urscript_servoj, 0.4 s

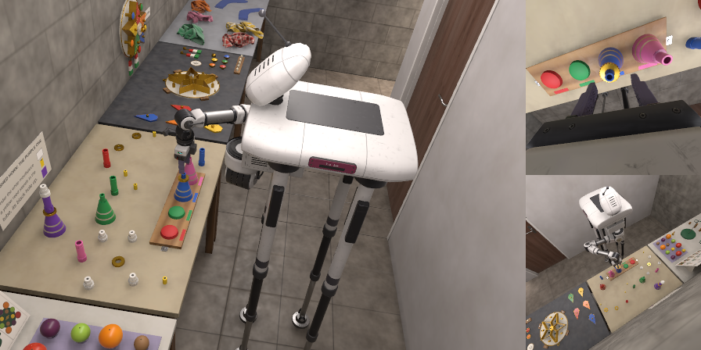R joints 104 91 -78 141 -80 96 -139, 493 -170 177, 0 -1 -100, -6 -100 1, 60. Torso joints 659. Base. Camera 148 1174 1301, 1 -77 -63, -99 -12 12
servoj([1.8163, 1.5950, -1.3663, 2.4522, -1.4035, 1.6817, -2.4333])
rq_move(115)
set_torso([0.659])
set_base([0.000, 0.000, 0.0000])

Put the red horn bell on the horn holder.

servoj([1.8180, 1.5939, -1.3669, 2.4509, -1.4039, 1.6816, -2.4364])
set_base([0.000, -0.046, 0.0037])
